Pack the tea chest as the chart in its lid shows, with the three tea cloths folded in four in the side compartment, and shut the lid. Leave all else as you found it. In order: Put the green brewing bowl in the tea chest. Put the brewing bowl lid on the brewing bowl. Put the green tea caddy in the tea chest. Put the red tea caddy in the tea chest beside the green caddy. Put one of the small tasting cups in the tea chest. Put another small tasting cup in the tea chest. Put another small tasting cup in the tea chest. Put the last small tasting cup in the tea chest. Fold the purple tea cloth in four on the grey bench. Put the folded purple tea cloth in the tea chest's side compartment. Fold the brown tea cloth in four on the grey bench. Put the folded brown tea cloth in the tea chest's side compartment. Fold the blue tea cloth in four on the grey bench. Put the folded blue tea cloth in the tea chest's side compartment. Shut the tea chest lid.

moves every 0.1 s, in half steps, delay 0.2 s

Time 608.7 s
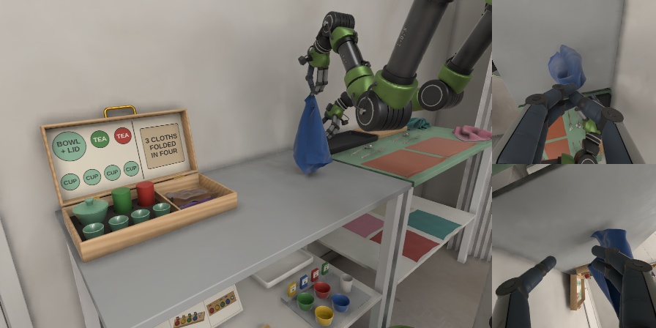C519 R581581575448574457546483413053t500464646i512534647m488534646e660532508 L562531533497598521454480587000t500501644i512495647m488498646e586534440

hold
hold
R501498498
hold
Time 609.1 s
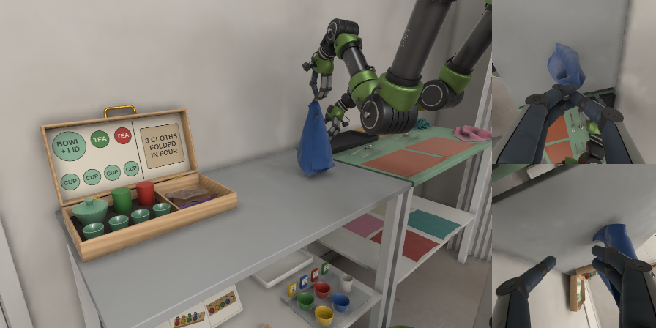C519 R581583576448574457546483413053t500464646i512534647m488534646e660532508 L565536533497598520455480587000t500501644i512495647m488498646e587535436

hold
hold
hold
L499496497
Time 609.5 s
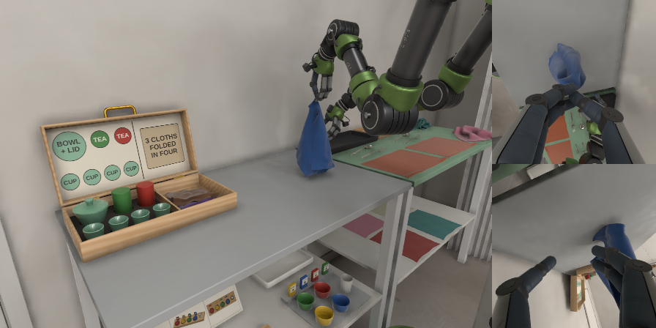C519 R582583576448574457546483413053t500464646i512534647m488534646e660532508 L565536532497598520455480587000t500501644i512495647m488498646e587535436

hold
hold
hold
hold
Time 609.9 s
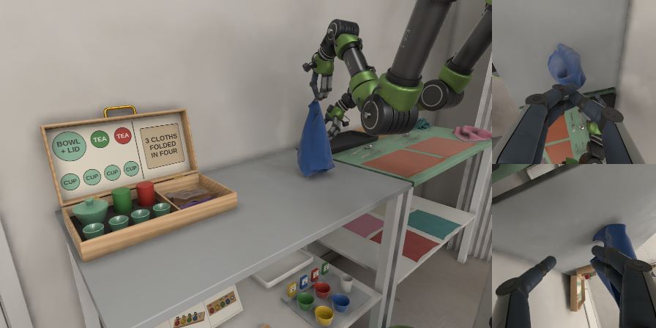C519 R582583576448574457546483413053t500464646i512534647m488534646e660532508 L565536532497598521455480587000t500501644i512495647m488498646e587535436

hold
hold
hold
hold
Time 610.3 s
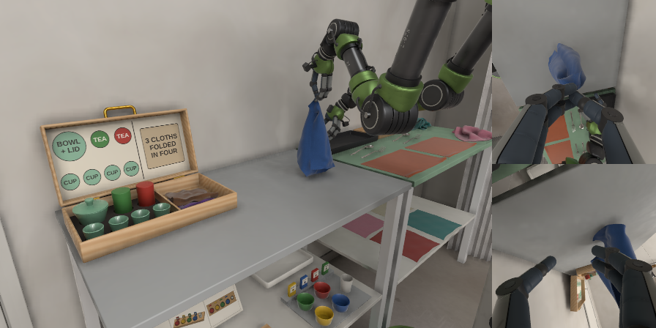C519 R582583576448574457546483413053t500464646i512534647m488534646e660532508 L565536533497598520455480587000t500501644i512495647m488498646e587535436

hold
hold
hold
hold
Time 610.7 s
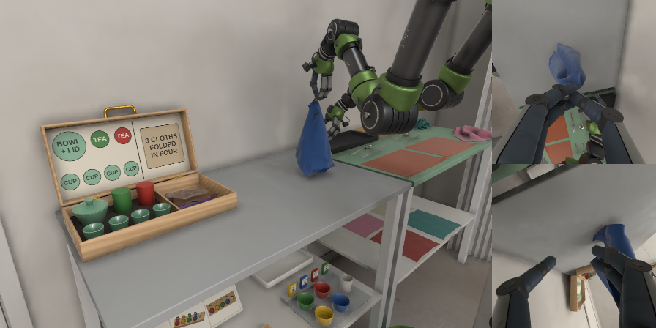C519 R582583576448574457546483413053t500464646i512534647m488534646e660532508 L565536533497598521455480587000t500501644i512495647m488498646e587535436

hold
hold
hold
hold
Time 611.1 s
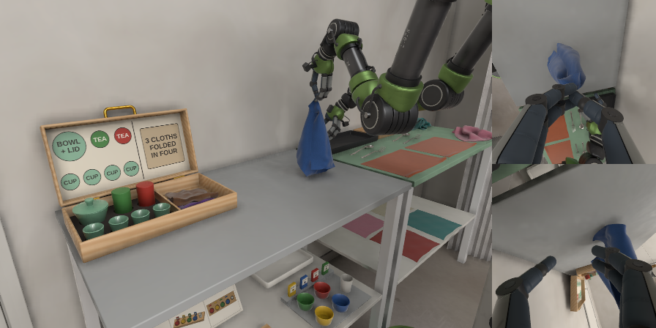C519 R582583576448574457546483413053t500464646i512534647m488534646e660532508 L565536532497598520455480587000t500501644i512495647m488498646e587535436

hold
hold
hold
hold
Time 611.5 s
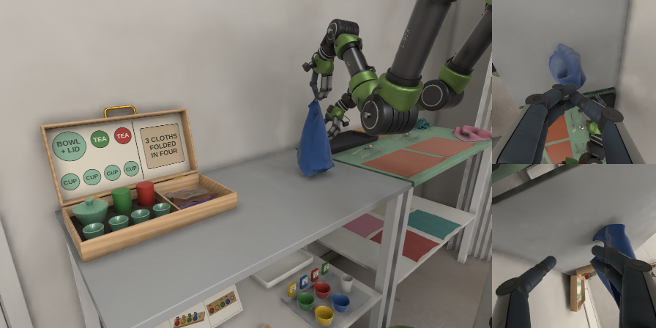C519 R582583576448574457546483413053t500464646i512534647m488534646e660532508 L565536532497598520455480587000t500501644i512495647m488498646e587535436

hold
hold
hold
hold
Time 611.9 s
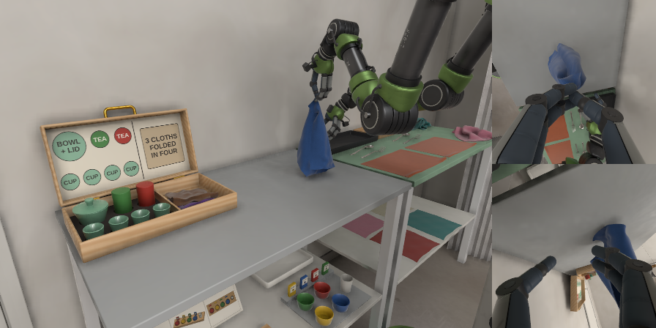C519 R582583576448574457546483413053t500464646i512534647m488534646e660532508 L565536532497598520455480587000t500501644i512495647m488498646e587535436

hold
hold
hold
hold
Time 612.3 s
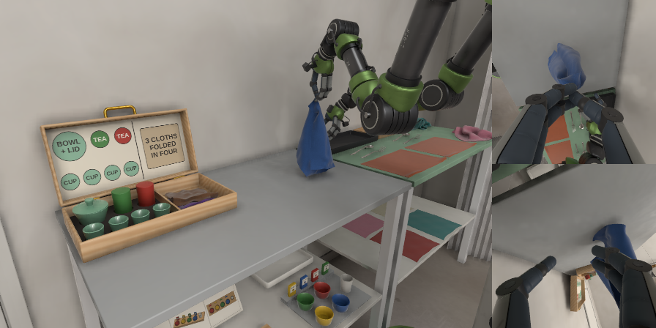C519 R582583576448574457546483413053t500464646i512534647m488534646e660532508 L565536532497598520455480587000t500501644i512495647m488498646e587535436

hold
hold
hold
hold
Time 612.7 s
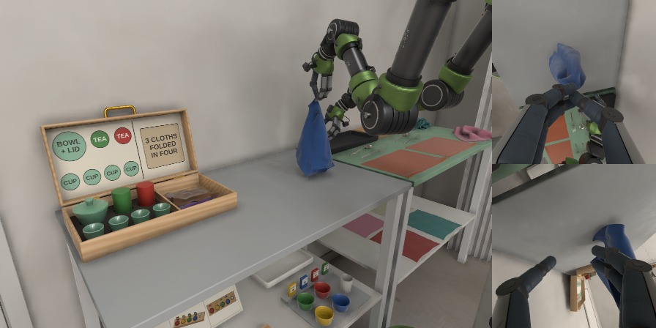C519 R582583576448574457546483413053t500464646i512534647m488534646e660532508 L565536532497598520455480587000t500501644i512495647m488498646e587535436

hold
hold
hold
hold
hold
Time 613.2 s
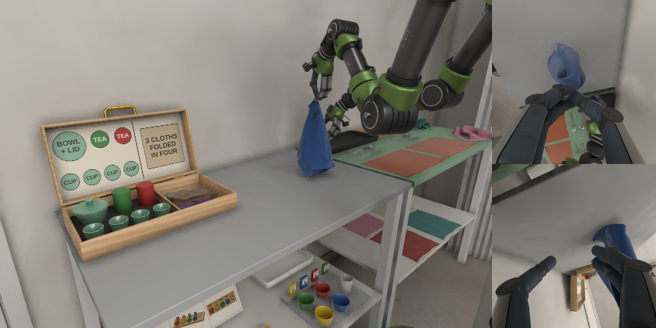C519 R582583576448574457546483413053t500464646i512534647m488534646e660532508 L565536532497598520455480587000t500501644i512495647m488498646e587535436

hold
hold
hold
R491502485502498501500
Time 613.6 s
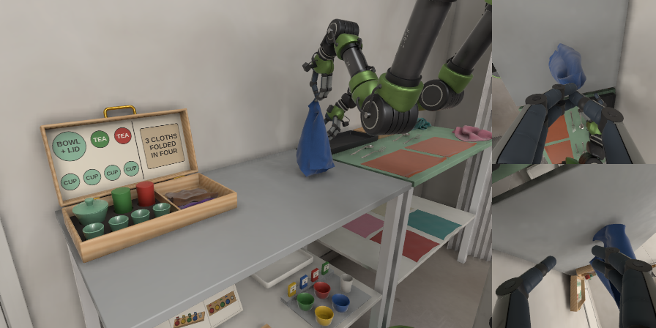C519 R582583576448574457546483413053t500464646i512534647m488534646e660532508 L565536532497598520455480587000t500501644i512495647m488498646e587535436

R480506472503496502500
R473510461505494503500
R471510457505494503500
R469510456505494503500
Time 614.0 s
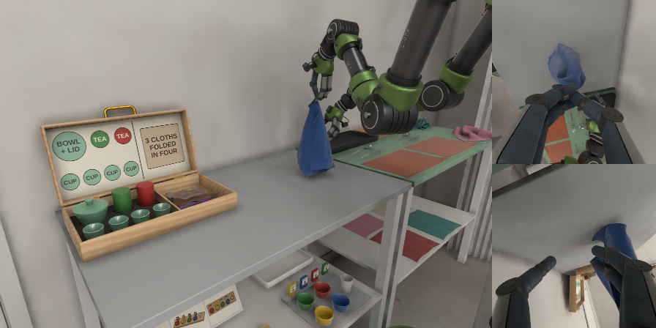C519 R580583574448574458547484413053t500464646i512534647m488534646e660533507 L565536533497598520455480587000t500501644i512495647m488498646e587535436

R469510456505494503500
R468510458505494503500
R470510459505494503500
R469510456505494503500
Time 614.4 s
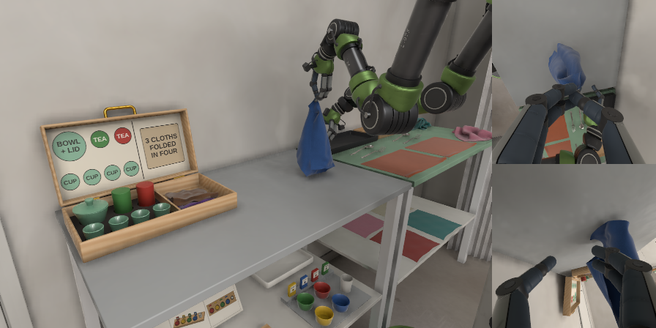C519 R575585567448574458551487415053t500464646i512534647m488534646e660534504 L565536532497598520455480587000t500501644i512495647m488498646e587535436

R471510460505494503500
R479506470
hold
R495500492
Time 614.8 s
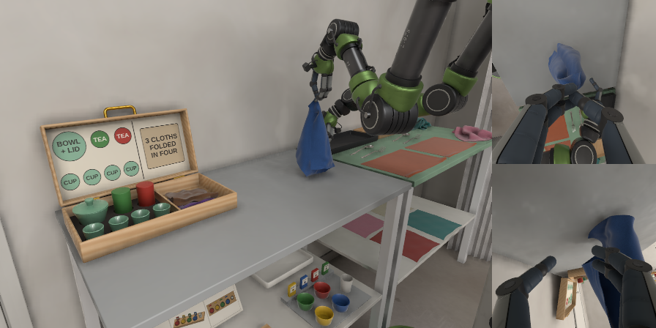C519 R570587561448575458554490416053t500464646i512534647m488534646e660535500 L565536532497598520455480587000t500501644i512495647m488498646e587535436

hold
hold
hold
hold
hold
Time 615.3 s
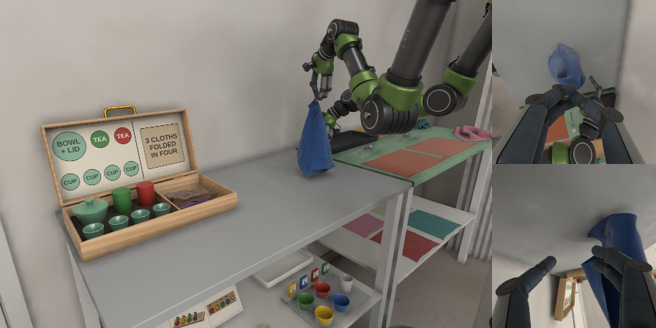C519 R569588560448575458554491416053t500464646i512534647m488534646e660535500 L565536532497598521455480587000t500501644i512495647m488498646e587535436

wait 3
R500498486502508504500t500503500i500497500m500497500
R499496473504514505500t500505499
R498496463504520505500t500503500 L501498496
R497494460504522505500t500505499i500496499m500496500
R496494459505524508500t500511498i500491499m500492499
R496494459505524508500t500499500i500499500m500499500
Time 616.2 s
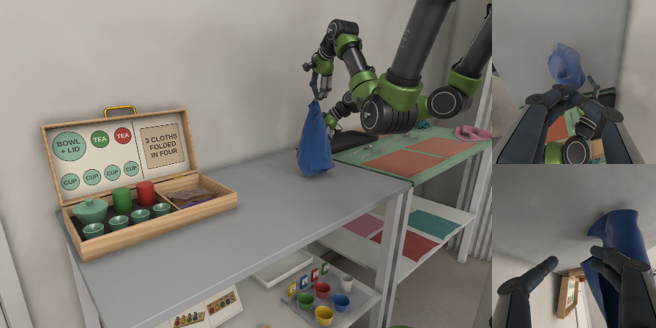C519 R568587556444574463548493412047t500468645i512532647m488532646e663538493 L565536532497598520455480587000t500501644i512495647m488498646e587535436

R496494459505524508500t500497501i500502501
R496496462503524507500
R498496470
Ri500501500
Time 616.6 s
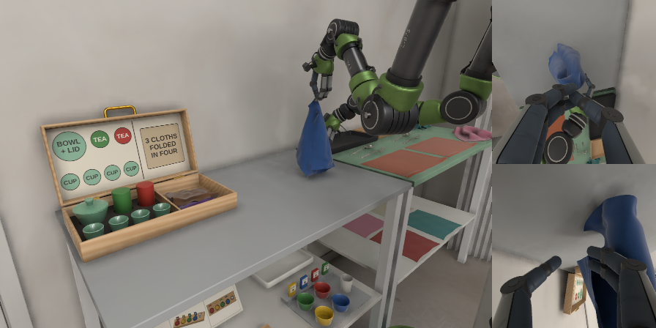C519 R568587551438573472537496407041t500471645i512528646m488529646e667539487 L565536532497598520455480587000t500501644i512495647m488498646e587535436

R500498493502504501500
R499500497
hold
hold
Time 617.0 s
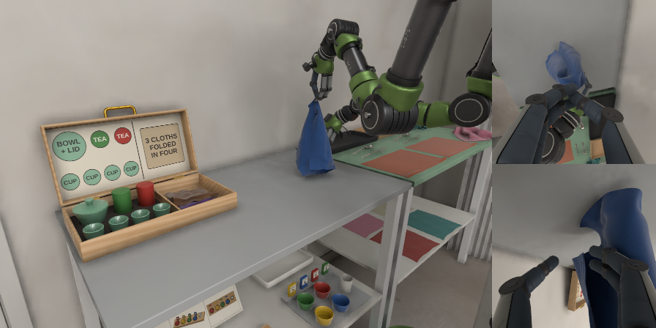C519 R567586548434572477530498405045t500468646i512531647m488530646e670540483 L565536532497598521455480587000t500501644i512495647m488498646e587535436

hold
hold
hold
hold
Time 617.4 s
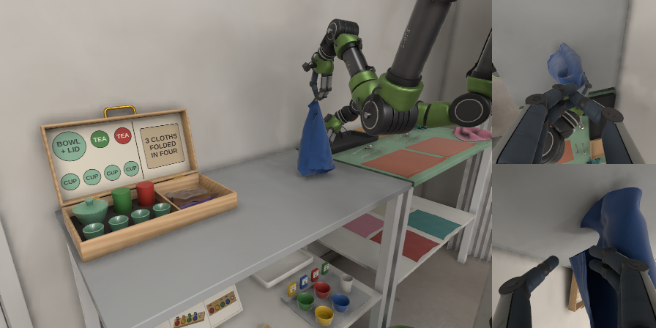C519 R567587548434572478530498405045t500468646i512531647m488530646e670540483 L565536532497598521455480587000t500501644i512495647m488498646e587535436

R501498498
hold
hold
hold
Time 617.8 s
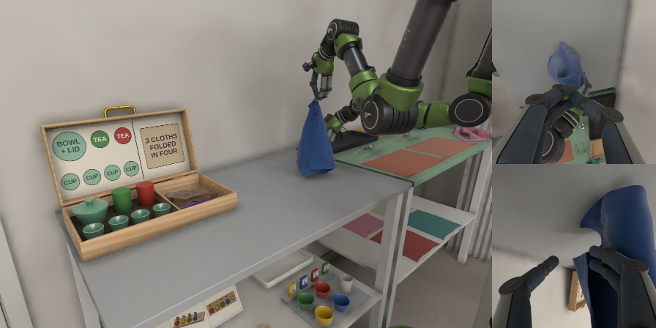C519 R567586548434572478530498405045t500468646i512531647m488530646e670540483 L565536532497598521455480587000t500501644i512495647m488498646e587535436

hold
hold
hold
hold
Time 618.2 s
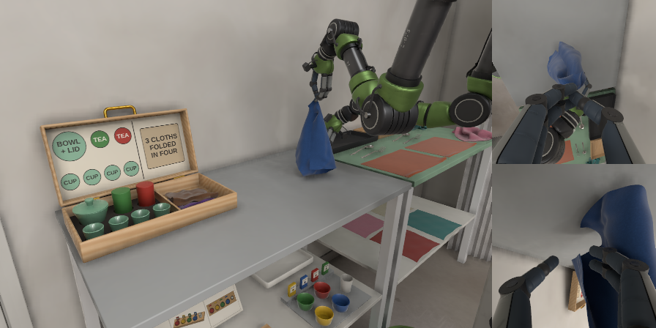C519 R567586548434572478530498405045t500468646i512531647m488530646e670540483 L565536532497598521455480587000t500501644i512495647m488498646e587535436

hold
hold
hold
hold
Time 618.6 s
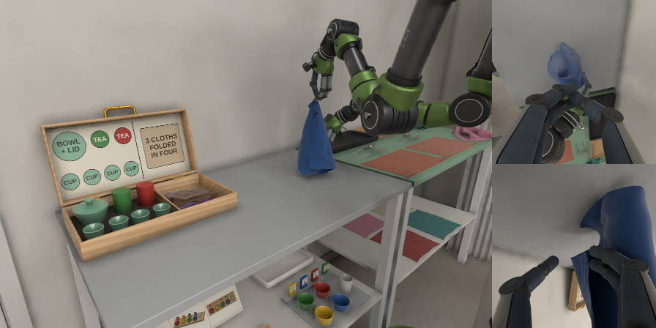C519 R567586548434572478530498405045t500468646i512531647m488530646e670540483 L565536532497598521455480587000t500501644i512495647m488498646e587535436

hold
hold
hold
hold
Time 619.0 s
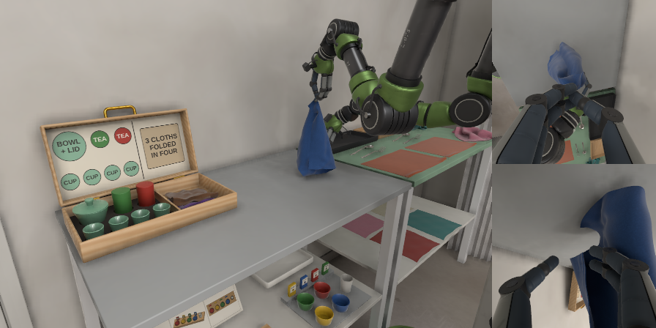C519 R567586548434572478530498405045t500468646i512531647m488530646e670540483 L565536532497598521455480587000t500501644i512495647m488498646e587535436

hold
hold
hold
hold
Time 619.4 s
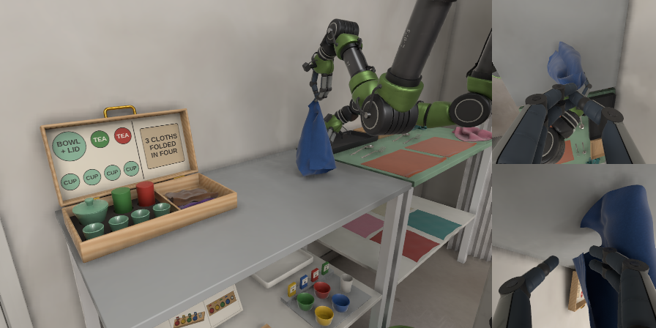C519 R567586548434572478530498405045t500468646i512531647m488530646e670540483 L565536532497598521455480587000t500501644i512495647m488498646e587535436

R494498494t500503499i500498499m500499500
R486498489t500506499i500495499m500496500
R480498487t500502500i500498500m500499500
R478498486t500504500i500496500m500497500
R477496487t500497501i500501501m500501501
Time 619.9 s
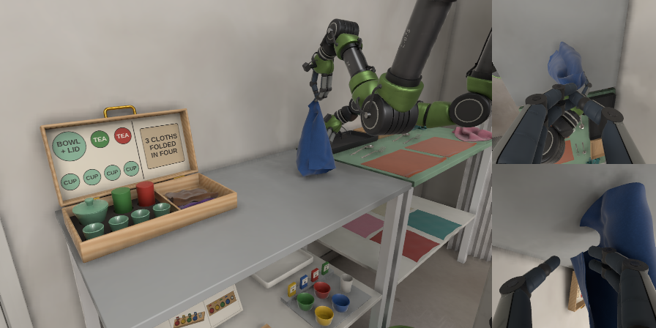C519 R565586547434572478530498405039t500472645i512528646m488528646e670540483 L565536532497598520455480587000t500501644i512495647m488498646e587535436

R475496486m500501500
R475496486t500497500
R478498486499500502500t500499500
R485498490
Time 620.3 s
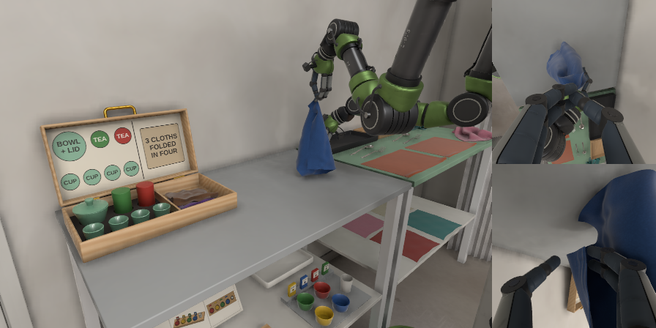C519 R562586545434572478530498405041t500470646i512528647m488529646e668540483 L565536532497598521455480587000t500501644i512495647m488498646e587535436

hold
hold
hold
hold
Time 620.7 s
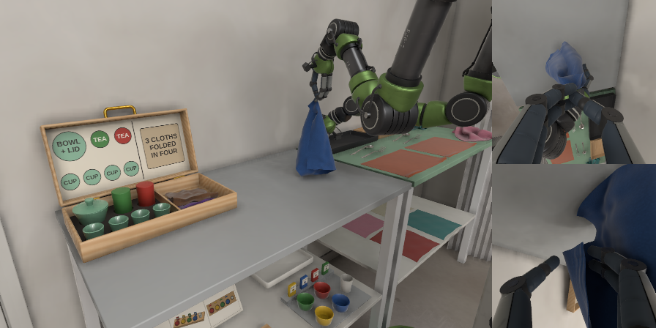C519 R560586544434572477530498405042t500470646i512528647m488529646e668540484 L565536532497598521455480587000t500501644i512495647m488498646e587535436

hold
hold
hold
hold
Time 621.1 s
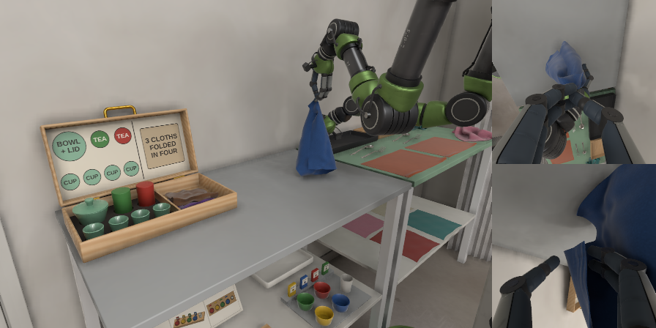C519 R560586544434571477530498405042t500470646i512528647m488529646e668540484 L565536532497598521455480587000t500501644i512495647m488498646e587535436

hold
hold
hold
hold
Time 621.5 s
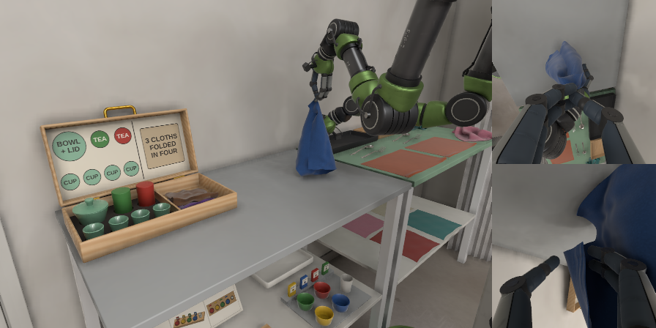C519 R560586544434571477530498405042t500470646i512528647m488529646e668540484 L565536532497598521455480587000t500501644i512495647m488498646e587535436

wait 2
R503500499501500498500t500505500i500494500m500496501
R502502501
R502502501t500505500m500495500
Rt500505500i500494500m500494500
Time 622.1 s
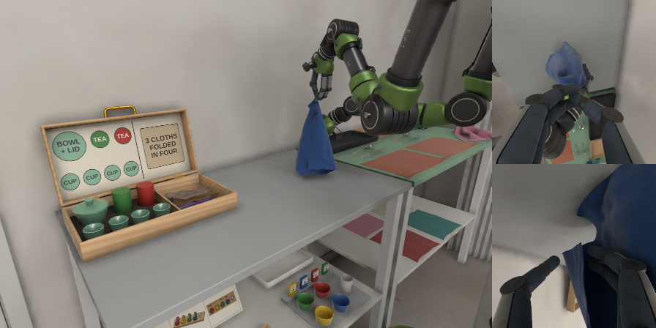C519 R560586544434572477530498405041t500471646i512528647m488529646e668540484 L565536532497598521455480587000t500501644i512495647m488498646e587535436

Rt500505500i500494500m500494500
Rt500505500i500494500m500495500
Rt500505500i500494500m500494500
Rt500505500i500494500m500494500
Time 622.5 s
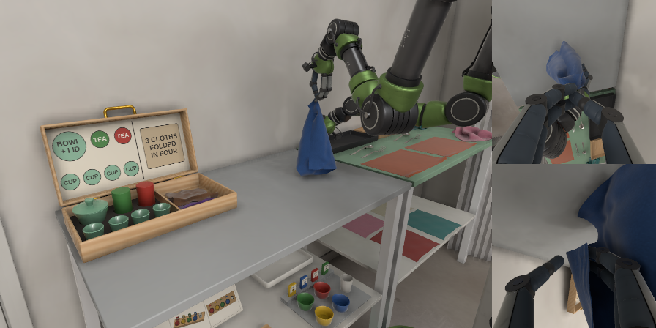C519 R560587544434572477530498405027t500477646i512520647m488522647e667540484 L565536532497598521455480587000t500501644i512495647m488498646e587535436

Rt500505500i500494500m500494500
Rt500505500i500494500m500494500
Rt500505500i500494500m500494500
Rt500505500i500494500m500494500
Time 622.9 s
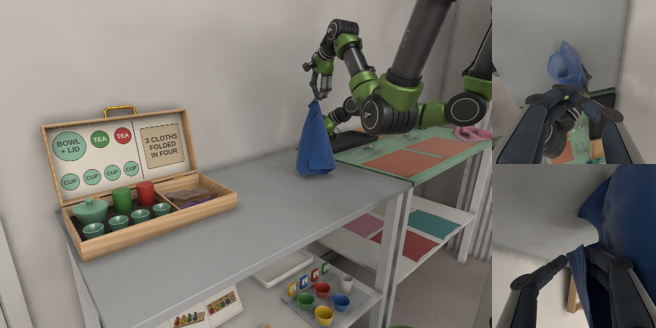C519 R560587544434572477530498405015t500483645i512514647m488516647e667540484 L565536532497598521455480587000t500501644i512495647m488498646e587535436

Rt500505500i500494500m500494500
Rt500505500i500494500m500494500
Rt500505500i500494499m500494499
Rt500505500i500494499m500494499
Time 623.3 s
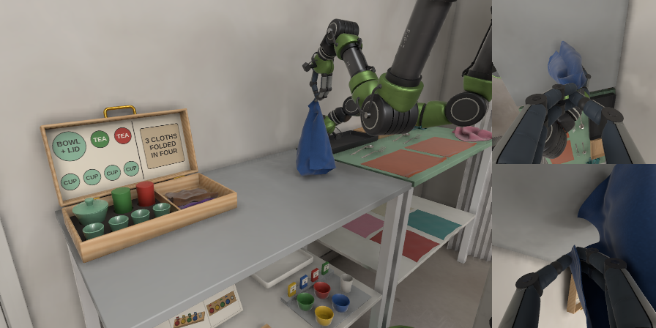C519 R560587544434572477530498405003t500489646i512507647m488509647e667540484 L565536532497598521455480587000t500501644i512495647m488498646e587535436

Rt500506500m500494500
Rt500506499
Rt500510495i500491496m500492496
Rt500520490i500483492m500484492
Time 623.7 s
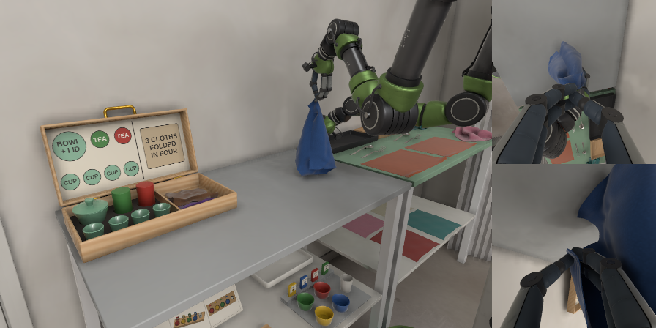C519 R560587544434572477530498405000t500492647i512504648m488505648e667540484 L565536532497598521455480587000t500501644i512495647m488498646e587535436

Rt500526484i500478488m500479488
Rt500525485
hold
hold
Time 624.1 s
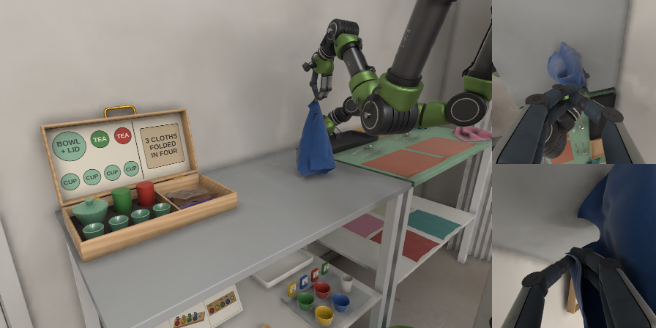C519 R560587544434572477530498405000t500495646i512502647m488504647e667540484 L565536532497598521455480587000t500501644i512495647m488498646e587535436

hold
hold
hold
R510490511505498492500 L484500499499496502500
R519480526511496486500 L467502500497494501500
